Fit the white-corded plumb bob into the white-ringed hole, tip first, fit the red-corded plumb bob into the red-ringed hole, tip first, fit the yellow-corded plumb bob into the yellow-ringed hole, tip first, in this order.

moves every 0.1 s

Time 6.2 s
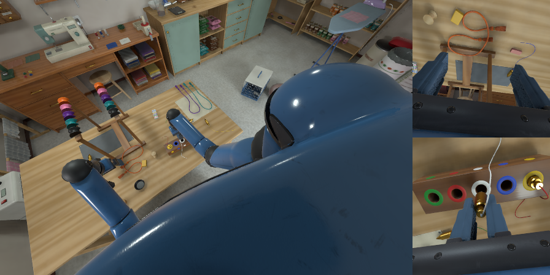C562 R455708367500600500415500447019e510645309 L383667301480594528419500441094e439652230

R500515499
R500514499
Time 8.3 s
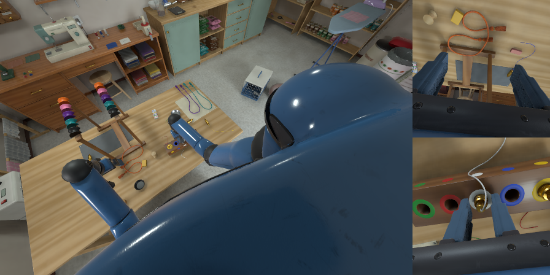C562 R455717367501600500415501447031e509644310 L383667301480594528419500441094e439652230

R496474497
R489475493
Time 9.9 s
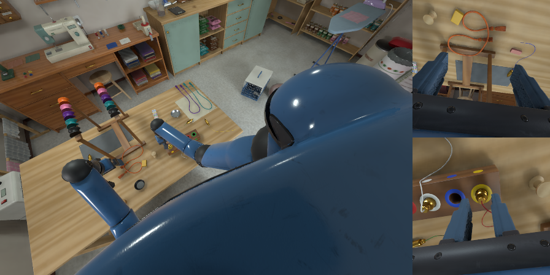C562 R435713355500600500415500447031e499641308 L383667301480594528419500441094e439652230

R500517501
R500515501
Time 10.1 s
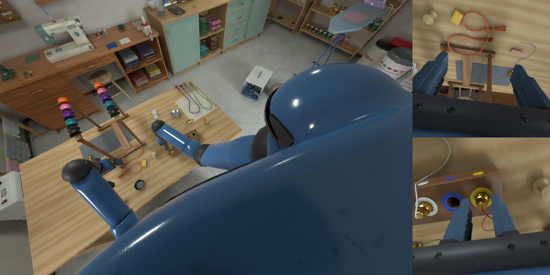C562 R435717355500600500415500447031e498641309 L383667301480594528419500441094e439652230

R500513500
R500510499
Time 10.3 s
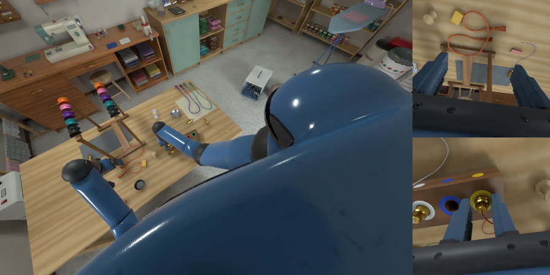C562 R435720355500600500415500447031e497640309 L383667301480594528419500441094e439652230

R500505499
hold
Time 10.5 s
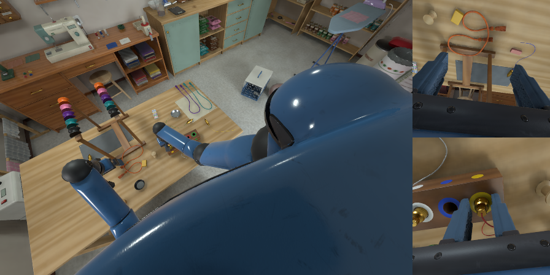C562 R435721355500600500415500447031e497640309 L383667301480594528419500441094e439652230

hold
R501500500500500500469
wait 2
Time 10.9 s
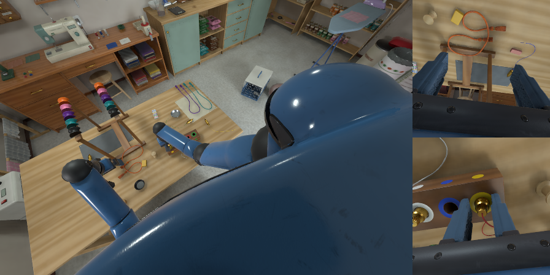C562 R435721355500600500415500447031e497640309 L383667301480594528419500441094e439652230

hold
hold
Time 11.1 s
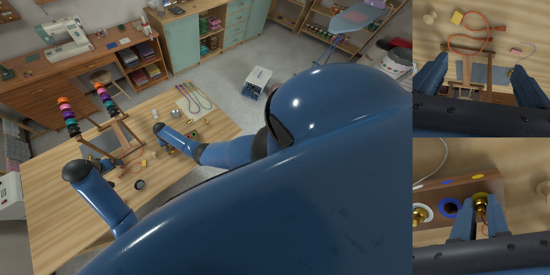C562 R435721355500600500415500447020e497640309 L383667301480594528419500441094e439652230

hold
R500498500
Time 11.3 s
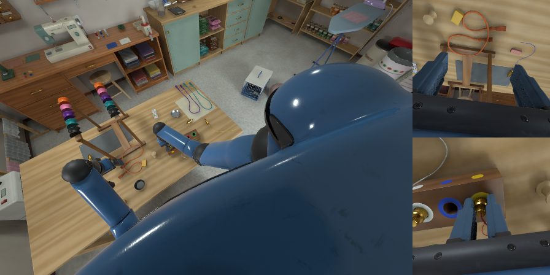C562 R435721355500600500415500447019e497640309 L383667301480594528419500441094e439652230

R500491500
R500481500
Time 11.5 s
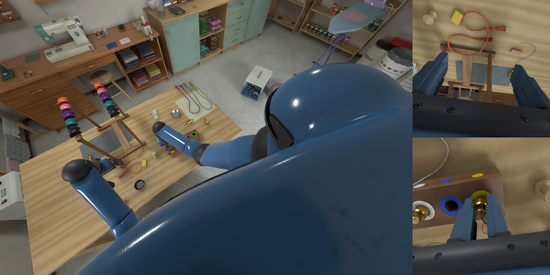C562 R435718355500600500415500447019e498640309 L383667301480594528419500441094e439652230

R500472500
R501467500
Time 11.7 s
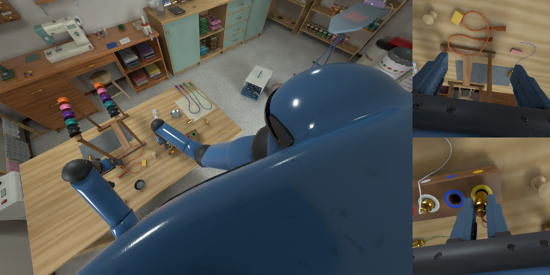C562 R435711355500600500415500447019e499641308 L383667301480594528419500441094e439652230

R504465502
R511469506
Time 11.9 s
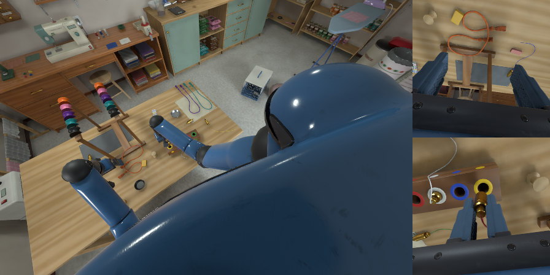C562 R436704356500600500415500447019e500642308 L383667301480594528419500441094e439652230

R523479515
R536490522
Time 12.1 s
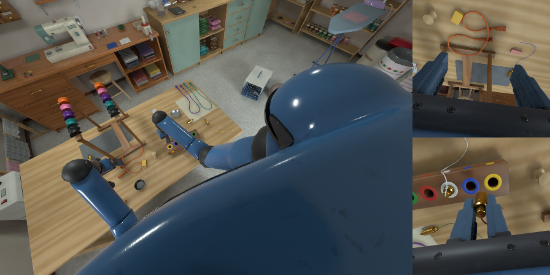C562 R443700360500600500415500447019e503643308 L384667301480594528419500441094e439652230

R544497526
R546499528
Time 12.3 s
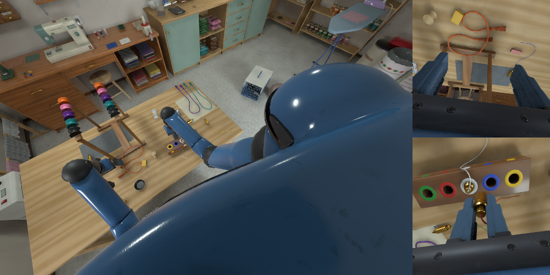C562 R453700365500600500415500447019e508644308 L383667301480594528419500441094e439652230

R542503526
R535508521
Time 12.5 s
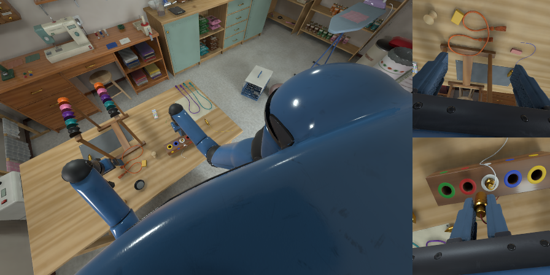C562 R461701371499600500415499447019e511645309 L383667301480594528419500441094e438652230

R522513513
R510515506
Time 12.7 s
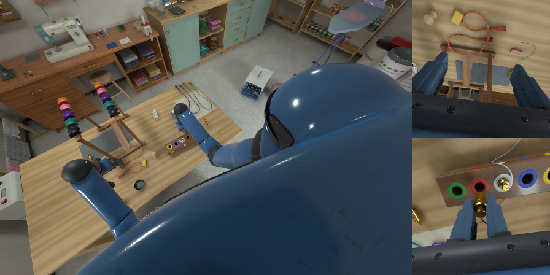C562 R465704373500600500415500447019e514646310 L383667301480594528419500441094e438652230

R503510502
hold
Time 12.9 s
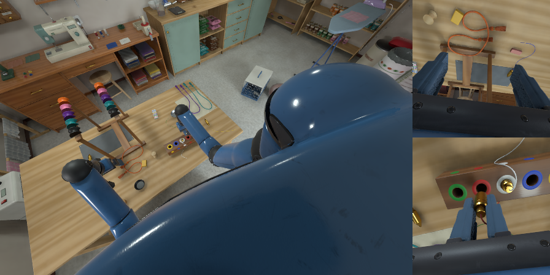C562 R466706374500600500415500447019e514646310 L383667301480594528419500441094e439652230

hold
hold
hold
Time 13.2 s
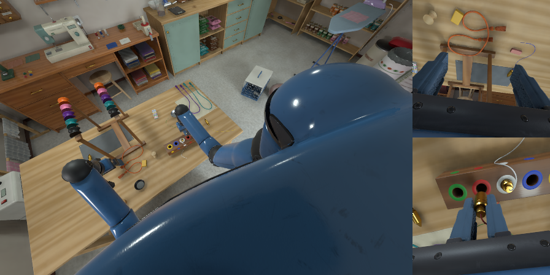C562 R466706374500600500415500447019e514646310 L383667301480594528419500441094e439652230

R500504499501500500500
R500509499502500499500
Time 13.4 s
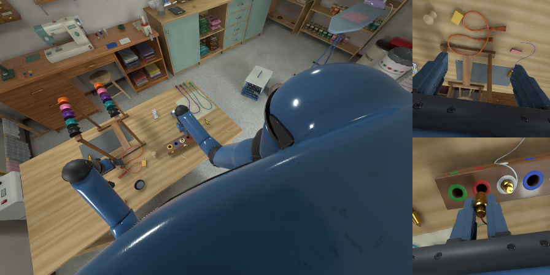C562 R466708374500600501415501447019e514646309 L383667301480594528419500441094e439652230

R500513499502500499500
R499514499502500499500
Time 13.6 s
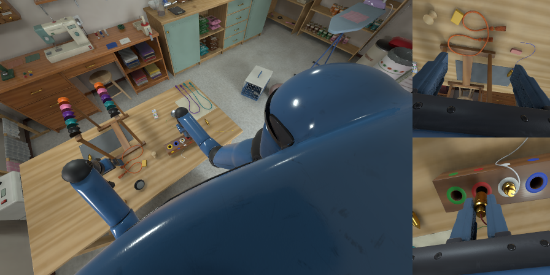C562 R466711374501600502415502447019e514646309 L383667301480594528419500441094e439652230

R500515499
R500514500
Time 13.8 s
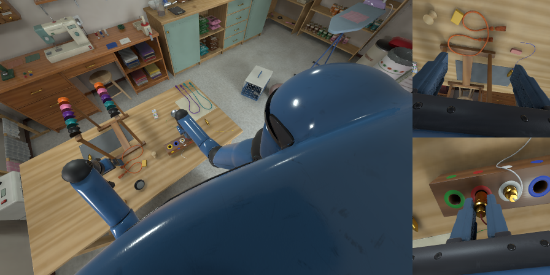C562 R466714373502600503415503447019e514646309 L383667301480594528419500441094e439652230

R500513500
R500513500
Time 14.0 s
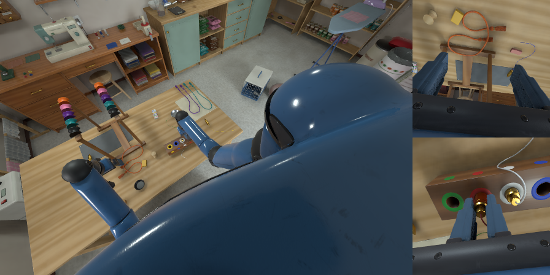C562 R466717374501600503415503447019e514646309 L383667301480594528419500441094e439652230

R500512499
R500508499
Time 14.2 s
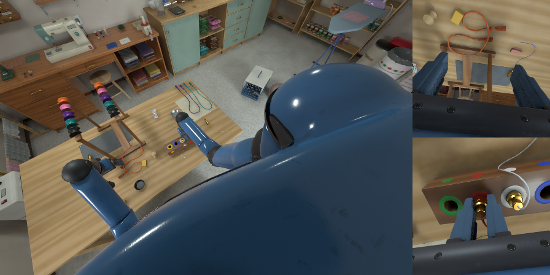C562 R466720374501600503415503447019e513646310 L383667301480594528419500441094e439652230

R500504499
hold
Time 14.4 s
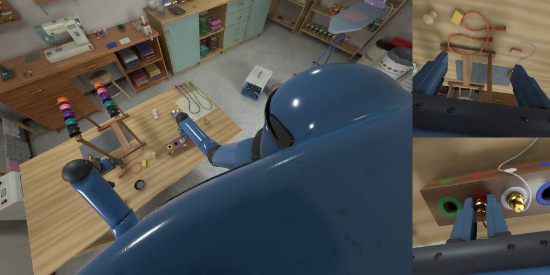C562 R466721374501600503415503447019e513646310 L383667301480594528419500441094e439652230

hold
R501499499500500500512
hold
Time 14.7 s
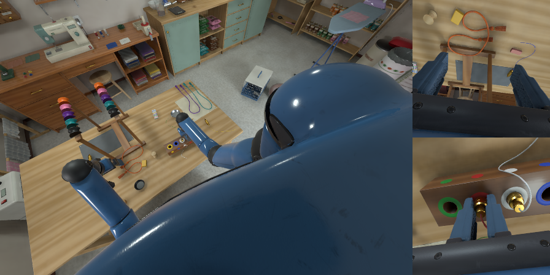C562 R466721374501600504415503447019e513646310 L383667301480594528419500441094e439652230

hold
hold
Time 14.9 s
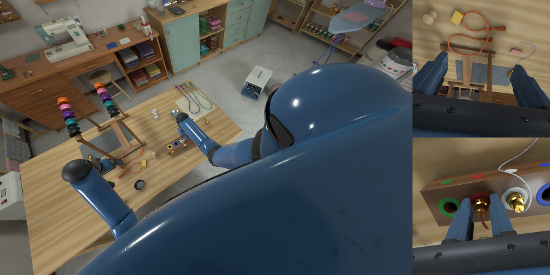C562 R466720373501600503415503447031e513646310 L383667301480594528419500441094e439652230

hold
R500500500
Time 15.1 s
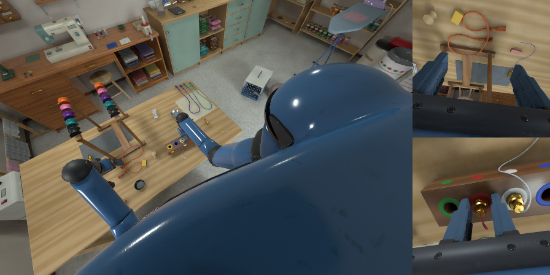C562 R466720374501600503415503447031e513646310 L383667301480594528419500441094e439652230

R500499500
R500491500
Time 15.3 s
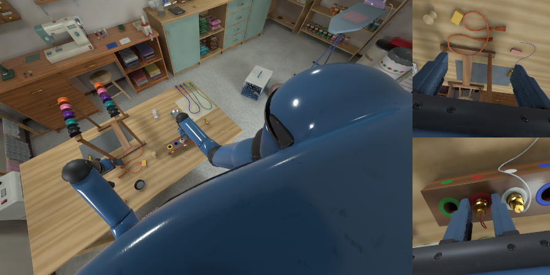C562 R466720373502600503415503447031e513646310 L383667301480594528419500441094e439652230

R500482500
R503476503501500501500
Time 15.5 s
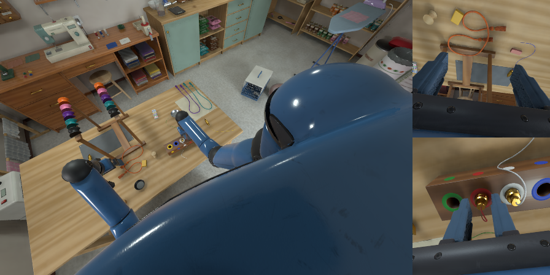C562 R466715374501600504415503447031e514646309 L383667301480594528419500441094e439652230

R508476507503500502500
R518486516505501503500
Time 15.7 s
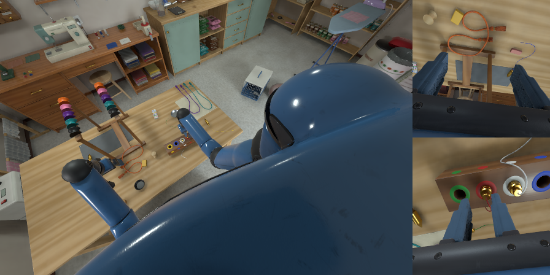C562 R468710376499600507415503447031e516647308 L383667301480594528419500441094e439652230

R528498525506501504500
R534506531507501505500
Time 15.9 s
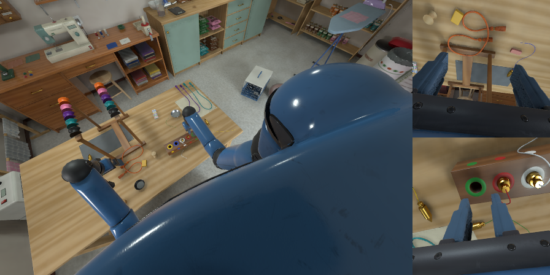C562 R475711382496599511415502448031e519648308 L383667301480594528419500441094e439652230

R537509533507501505500
R538510534507501505500
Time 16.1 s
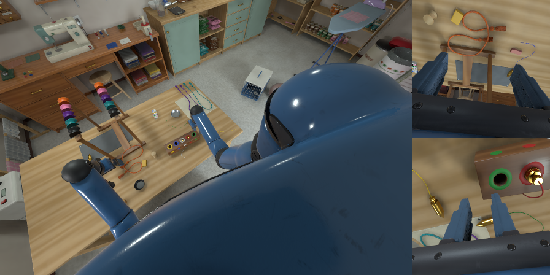C562 R483713389492598516414501449031e522648308 L383667301480594528419500441094e438652230

R538510534507501505500
R538510533508501505500
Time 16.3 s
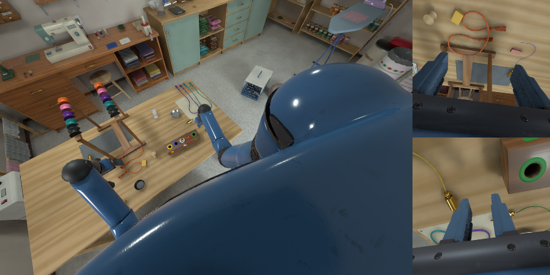C562 R492715397488597521414500450031e525648309 L383667301480594528419500441094e439652230

R536509532508501505500
R531507527506501504500
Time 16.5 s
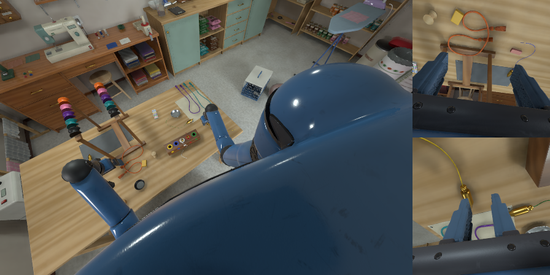C562 R499717404484595527413500450031e527648311 L383667301480594528419500441094e439652230

R524505521505501502500
R513503512503500501500
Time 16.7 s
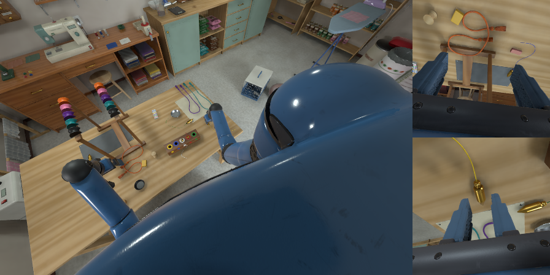C562 R504719408483594529413500451031e529647313 L383667301480594528419500441094e438652230

hold
R500499500
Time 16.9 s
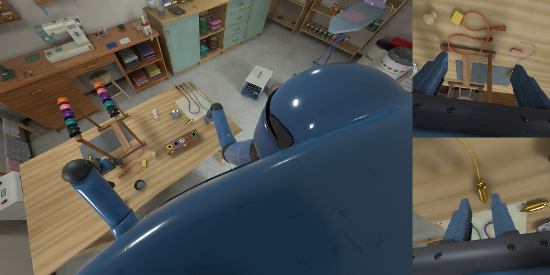C562 R504718408483594530413500450031e529647314 L383667301480594528419500441094e438652230

hold
hold
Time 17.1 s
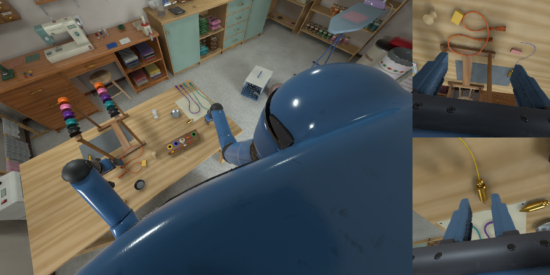C562 R504718408483594530413500450031e529647314 L383667301480594528419500441094e439652230

hold
R499507501500500500507
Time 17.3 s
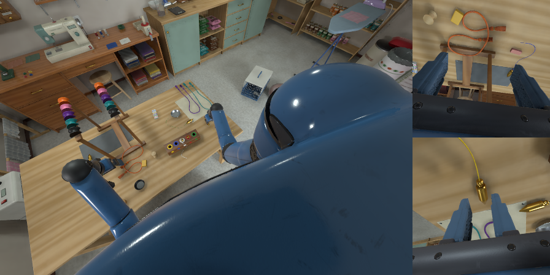C562 R504719408483594530413500450031e529647314 L383667301480594528419500441094e439652230

R499514502
R498519503
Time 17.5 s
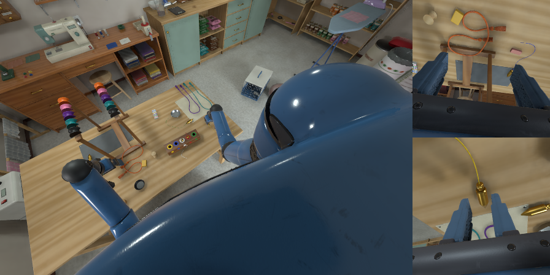C562 R504723409483594530413500450031e529646315 L383667301480594528419500441094e438652230

R497521504
R497520504
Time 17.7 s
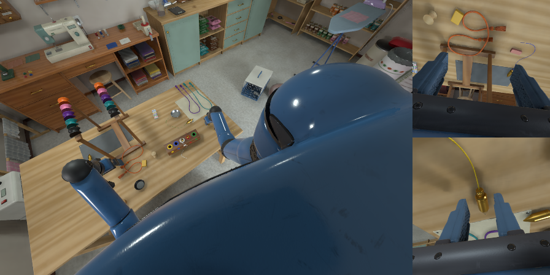C562 R503727410483594530413500450038e528645318 L383667301480594528419500441094e439652230

R498518503
R499514503
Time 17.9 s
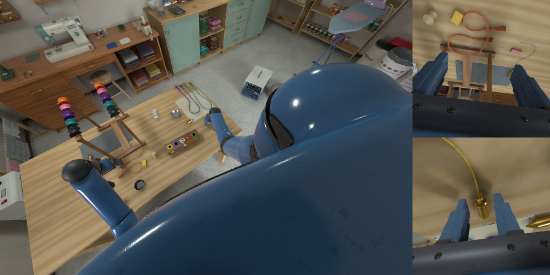C562 R503731410483594530413500450038e527644321 L383667301480594528419500441094e439652230

R499511502
hold
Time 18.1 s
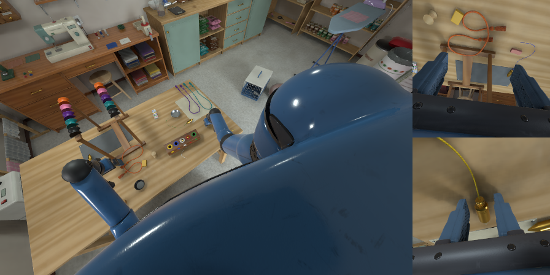C562 R502734411483594530413500450038e527643323 L383667301480594528419500441094e439652230

hold
hold
hold
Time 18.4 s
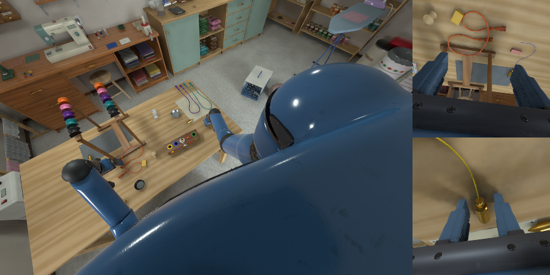C562 R502733411483594530413500450038e527642323 L383667301480594528419500441094e439652230

R500500500500500500462
hold
hold
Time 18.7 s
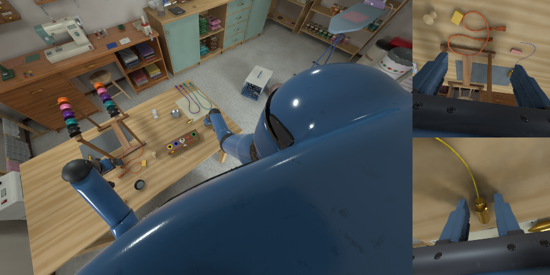C562 R502733411483594530413500450038e527642323 L383667301480594528419500441094e439652230

hold
hold
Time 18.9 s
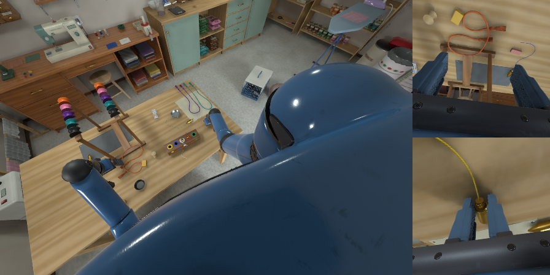C562 R502733411483594530413500450019e527642323 L383667301480594528419500441094e439652230

hold
R501495500
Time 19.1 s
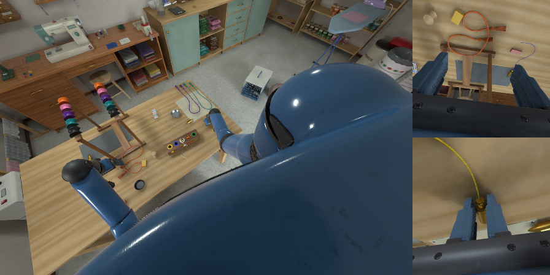C562 R502733411483594530413500450019e527642323 L383667301480594528419500441094e439652230

R501488500500499500500
R500481500502496499500
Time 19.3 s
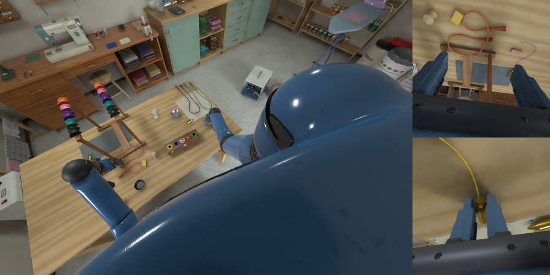C562 R502731411483594530414500450019e527643322 L383667301480594528419500441094e439652230

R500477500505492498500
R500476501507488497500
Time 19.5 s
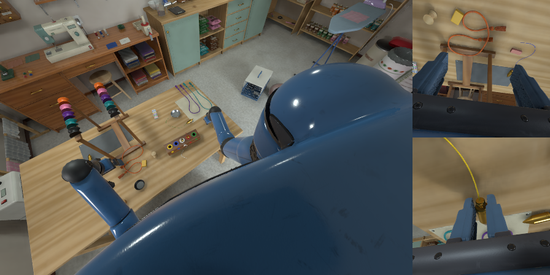C562 R502726411483593532417503445019e528645318 L383667301480594528419500441094e439652230

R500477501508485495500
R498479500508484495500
